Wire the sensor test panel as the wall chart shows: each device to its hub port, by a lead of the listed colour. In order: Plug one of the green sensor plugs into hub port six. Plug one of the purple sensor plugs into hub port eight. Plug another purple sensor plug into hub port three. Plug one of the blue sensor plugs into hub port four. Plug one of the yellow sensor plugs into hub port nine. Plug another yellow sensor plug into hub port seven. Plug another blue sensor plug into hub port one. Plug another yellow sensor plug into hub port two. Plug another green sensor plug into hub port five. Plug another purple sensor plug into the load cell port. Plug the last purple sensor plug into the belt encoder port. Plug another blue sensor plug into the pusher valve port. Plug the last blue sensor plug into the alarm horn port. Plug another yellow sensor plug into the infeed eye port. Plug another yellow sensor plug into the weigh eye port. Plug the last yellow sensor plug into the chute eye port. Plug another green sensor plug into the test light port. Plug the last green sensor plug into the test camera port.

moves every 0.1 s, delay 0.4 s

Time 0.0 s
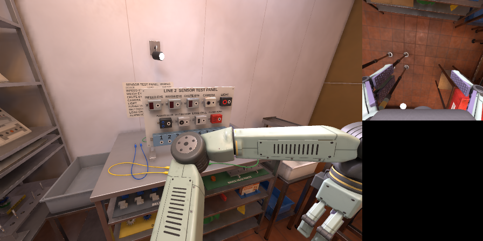C519 R594587306500600500592500538120e509547329 E478519

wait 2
R501501498498498499500
R502502494495495498500e495500501
R503503490491491496500e491499501
R504503487488486495500e488500502
R505502484484482495500e486501502
R508499481480478494500e482501502
R510494480476474494500e478502502
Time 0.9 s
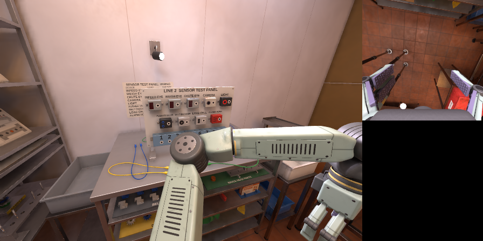C519 R594588304502600496590500543120e508548329 E478519

R512489480472469494500e475502502
R515483482467465496500e472503502
R518475486463461497500e469503501
R521468495459458498500e467504500
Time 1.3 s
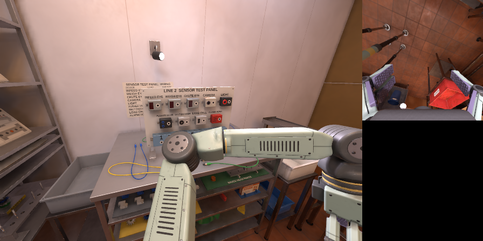C519 R597588297514596474576506565120e503547330 E478519

R523462506454455500500e465505499
R523457521450453502500e464504497
R520455536448454503500e464504495
R516456553444452503500e462504493
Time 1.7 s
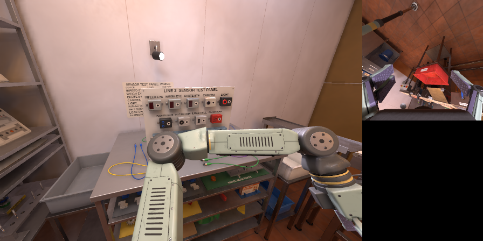C519 R604580290539576447537539584120e492548330 E478519

R509461569442453502500e463505492
R500469582441454501500
R490479594439454500500
R477491599439456498500
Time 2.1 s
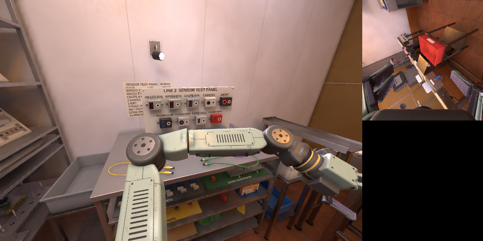C519 R613563300575537446488589544120e478548328 E478519

R466503596443458496500
R456514592446459494500
R447523586449460493500
R441531575453462492500e474503486
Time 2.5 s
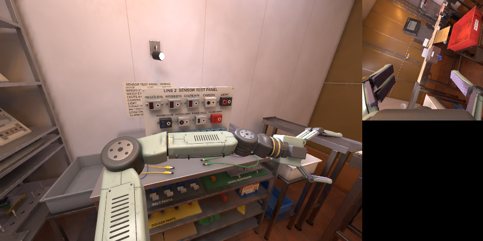C519 R611552335599508487487587452120e464549324 E478519

R440535561459465492500e478503487
R440536550463468492500e479501486
R445535538469472492500e484500488
R450532528474475493500
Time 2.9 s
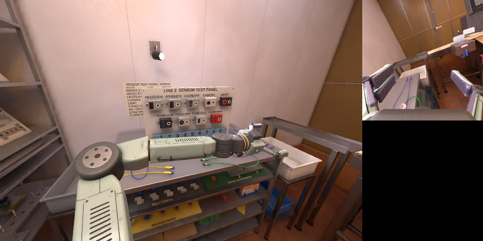C519 R592558371592509537533529410120e452550318 E478519

R459527519480479495500
R469520512485485497500e494498493
R481513507490490498500e497495495
R490506503
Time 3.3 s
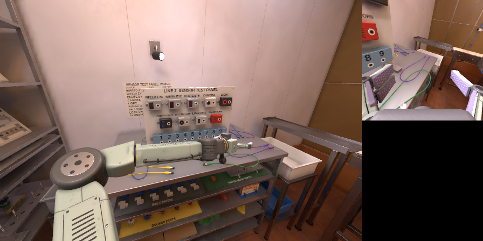C519 R566574391569527567572478434120e442552312 E478519

hold
hold
hold
hold
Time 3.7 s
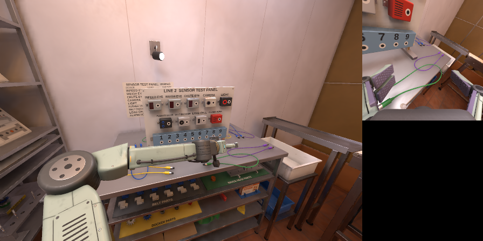C519 R557580394560535572580466451120e440551310 E478519

B503497493
B508493482
B514488468
B519482455
B524478444
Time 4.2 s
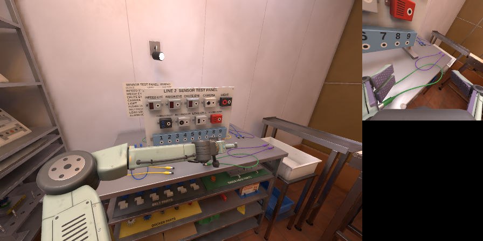C519 R557580394560535572580466451120e440551310 E478519

B527474437
B530471429
B531469424
R501501501 B531469423
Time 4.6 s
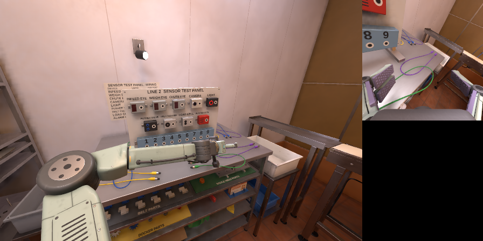C519 R557580394560535572580466451120e440551310 E478519

B532468422
B531470426
B529472432
B525476440
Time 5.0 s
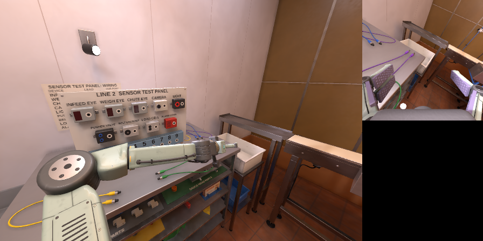C519 R557580394560535572580466451120e440551310 E478519

B521480450
B516485461
B510490474
B505496487
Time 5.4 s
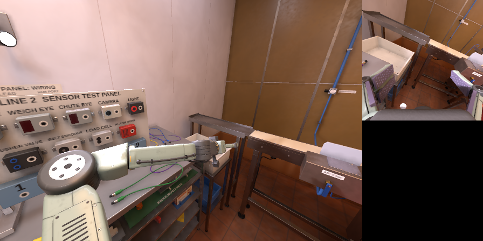C519 R557580394559535572580466451120e437551306 E478519

hold
hold
hold
hold
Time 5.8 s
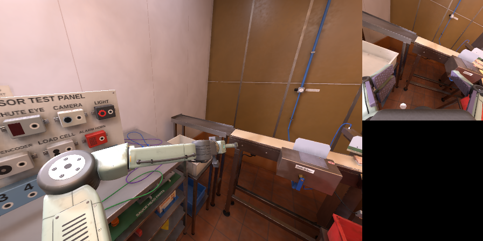C519 R557580394559535572580466451120e439551309 E478519

hold
hold
R491501495495498498460e493503495
R480502490489495496460e484507489
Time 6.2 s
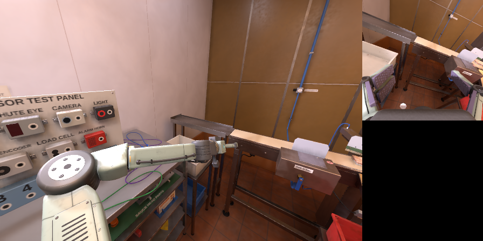C519 R557580394560535572580466451120e440551310 E478519

R465503483481492493460e475512481
R456504478475489491460e470516476
R451504475473487491460e470516473
R449504473472485491460e473509470
R449504473473483492460e477500467
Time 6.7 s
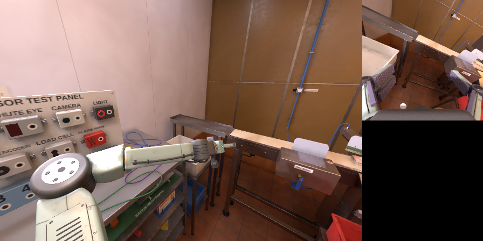C519 R553581392558539572581460456116e437553308 E478519

R449504474473482492460e481495466
R448504474474481493460
R448504474474479494465
R448505474475478495500e489491468
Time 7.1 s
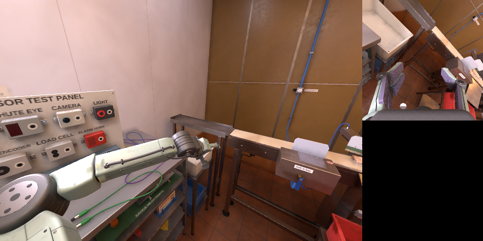C519 R534582382552556564579439489082e425558297 E478519

R449505474476477496500e491488467
R448506474477476497500e494486467
R449506474478476498500e494495473
R447506473478474499500e494500477
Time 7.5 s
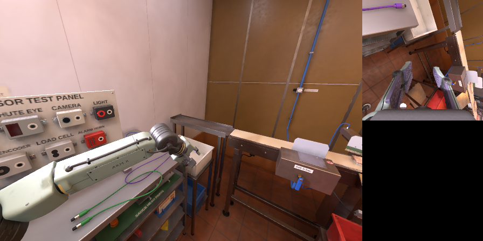C519 R510584370542574552567436538041e416556280 E478519

R448506474479474500500
R447506474480472501500e497495478
R449506474482472503500e498497482
R447506473482471504500e499495480
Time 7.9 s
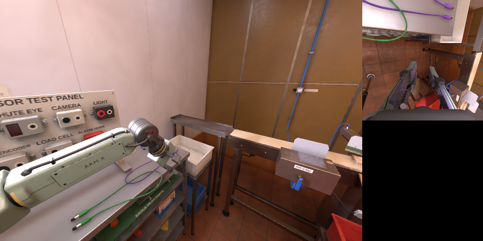C519 R492586360532586541548449571028e414553270 E478519

R448506474483472505500e498499483
R447505474485471506500e500495483
R447504474486470507500e504487480
R446503473486469509500e508479479
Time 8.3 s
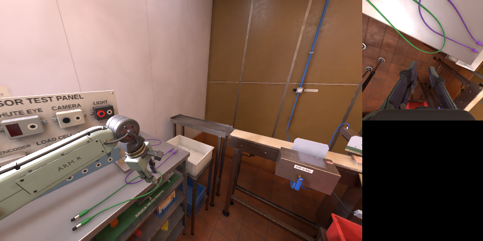C519 R471588349519595526515472595028e412553260 E478519

R449503473488471510500e509479482
R452503476490473510500e509481484
R456505478491475510500e508483487
R468508484494482508500
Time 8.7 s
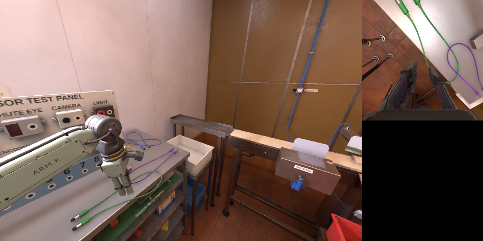C519 R449590338505599509477492597028e412551252 E478519

R480510490496489506500
R491508495498494503500
R496504498499497502500
R498502499
